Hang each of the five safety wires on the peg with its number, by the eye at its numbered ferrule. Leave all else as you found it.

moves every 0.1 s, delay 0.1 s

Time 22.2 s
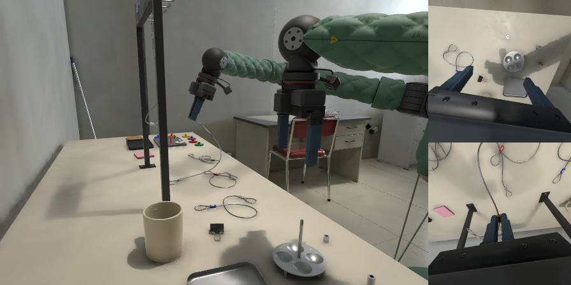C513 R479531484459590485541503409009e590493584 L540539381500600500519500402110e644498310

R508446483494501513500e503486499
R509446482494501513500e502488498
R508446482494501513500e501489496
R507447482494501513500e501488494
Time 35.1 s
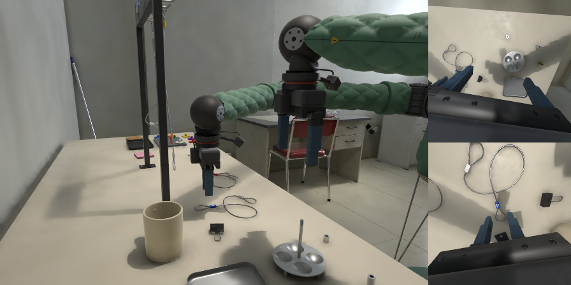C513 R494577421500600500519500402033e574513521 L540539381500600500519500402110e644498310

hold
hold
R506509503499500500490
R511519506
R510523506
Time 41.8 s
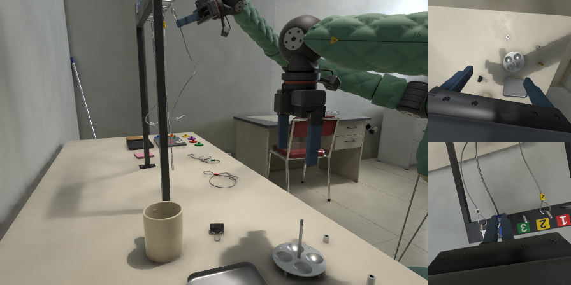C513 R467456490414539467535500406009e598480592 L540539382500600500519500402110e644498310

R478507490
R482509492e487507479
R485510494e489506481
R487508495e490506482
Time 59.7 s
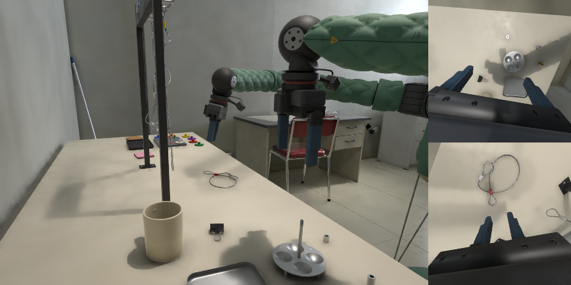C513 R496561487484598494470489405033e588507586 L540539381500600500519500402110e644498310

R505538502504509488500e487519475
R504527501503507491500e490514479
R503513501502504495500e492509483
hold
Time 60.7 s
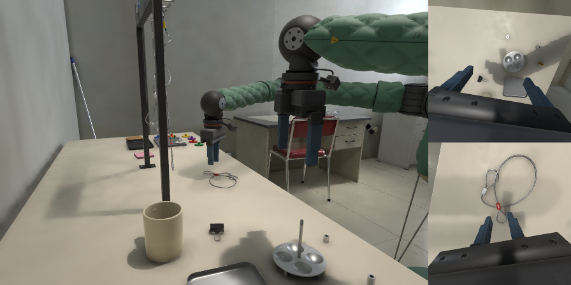C513 R498577487501600500458501409033e585511580 L540539381500600500519500402110e644498310

hold
hold
R505507499500499500490
R508517497
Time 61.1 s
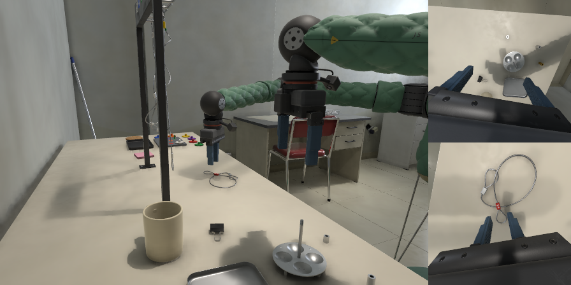C513 R498578487501600500458500409033e585512580 L540539381500600500519500402110e644498310

R507521498
R504519499
R502514499499499501500
R502510499
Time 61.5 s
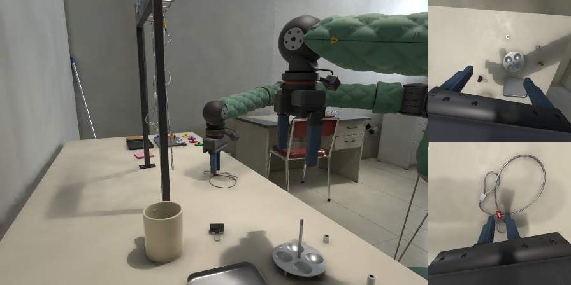C513 R500587486500600500459500409023e585517581 L540539381500600500519500402110e644498310

R501504500500500500500
hold
hold
R501499500500500500490
R501498500500500500490
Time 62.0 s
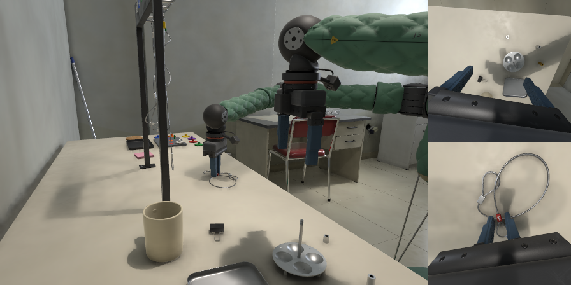C513 R500588486500600500459500409023e585517580 L540539381500600500519500402110e644498310

R501498500500500500490
R501499500500500501493
R501499501500500501487
R501498501500500500500e496501491
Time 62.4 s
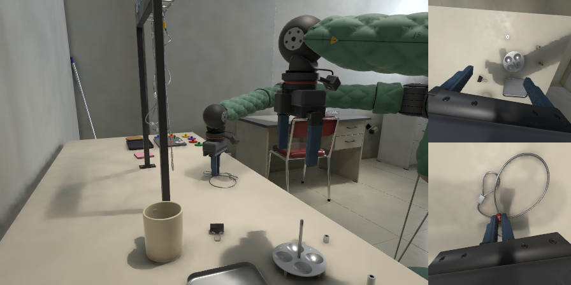C513 R500588486500600500459500409009e585517581 L540539381500600500519500402110e644498310

hold
hold
hold
hold
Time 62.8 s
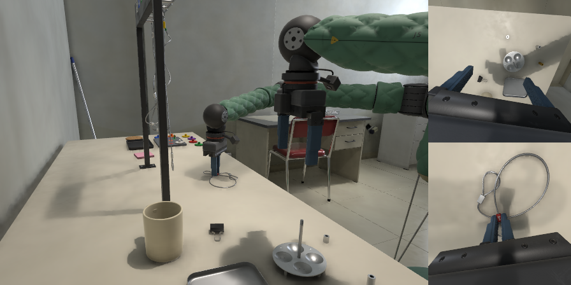C513 R500588486500600500459500409009e585516580 L540539381500600500519500402110e644498310

hold
R502488500
R501475499
R500461498499498504500
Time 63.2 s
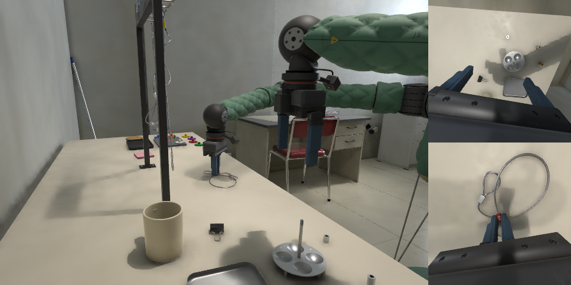C513 R500585486500600500459500409009e585514581 L540539381500600500519500402110e644498310

R500455496498495507500e501485500
R499447494496493510500e502481502
R498446492496491512500e503483503
R498446490496491513500e503486503
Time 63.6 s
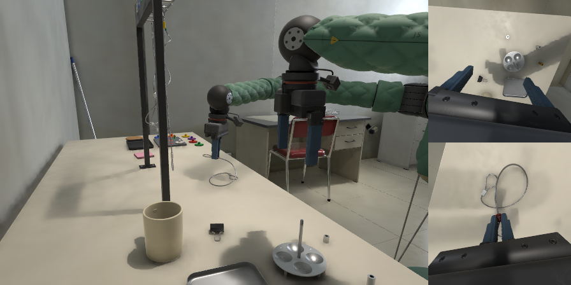C513 R499566484489599496466492406009e588506585 L540539381500600500519500402110e644498310

R498445487497491514500e503484501
R498446486497491514500e502484499
R499447485498491514500e502485498
R498445482498491515500e500485494
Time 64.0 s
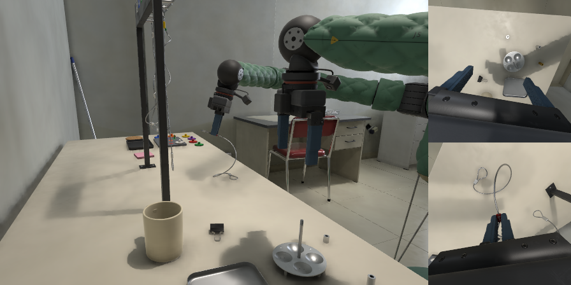C513 R498543479470595489482483403009e590497587 L540539381500600500519500402110e644498310

R498447481498491515500e499486492
R497446479499491515500e499485490
R498447479499492515500e498486488
R498448478500493515500e497486486
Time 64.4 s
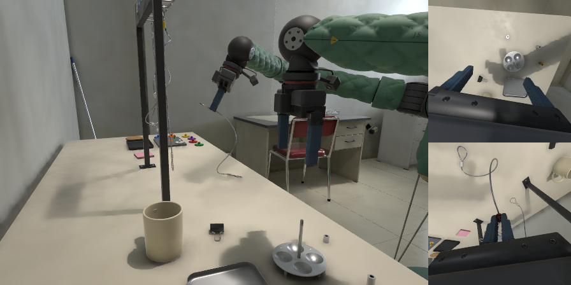C513 R497521470452586482499479402009e591489586 L540539381500600500519500402110e644498310

R497447477500492515500e497486485
R496447476500492516500e496486483
R495449478500493516500e497487484
R494446477501494516500e496486480
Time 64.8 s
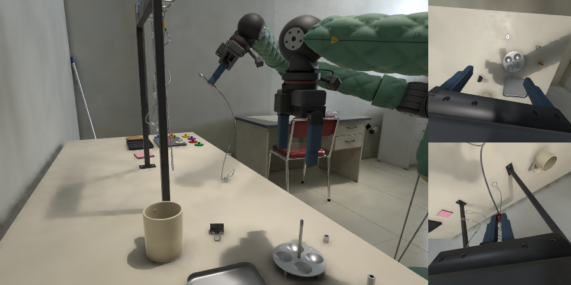C513 R495500461437574476515481403009e591482581 L540539381500600500519500402110e644498310

R494446477502494516500e496486479
R492446478502494516500e497486479
R491447481502494516500e497488480
R489448484502495517500e497490481
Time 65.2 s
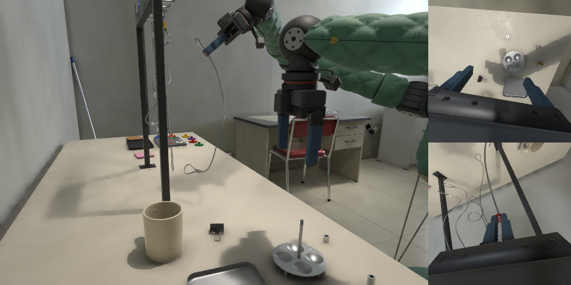C513 R491477451424559472527489404009e592474574 L540539381500600500519500402110e644498310

R488451487502495516500e497491482
R490460491502496514500e497494485
R492469495501497511500e497498488
R496483498501499507500
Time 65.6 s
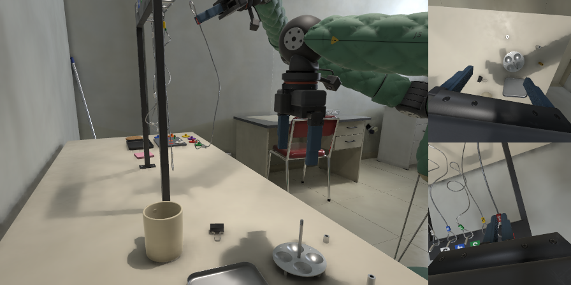C513 R486459446415542468535499406009e592469570 L540539381500600500519500402110e644498310

R500493500
hold
hold
hold
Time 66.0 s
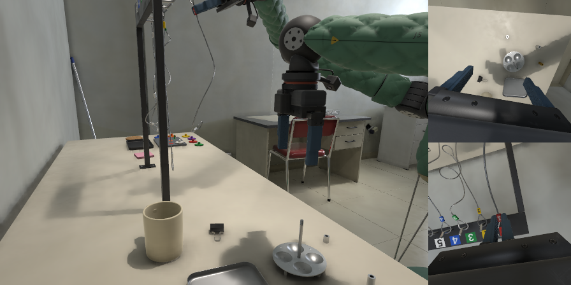C513 R485456445414539468535501406009e592469570 L540539381500600500519500402110e644498310

hold
R501498502
hold
hold
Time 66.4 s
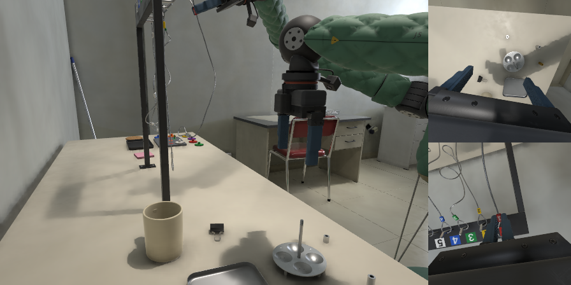C513 R485456445414539468535501406009e592469570 L540539381500600500519500402110e644498310

hold
hold
hold
hold
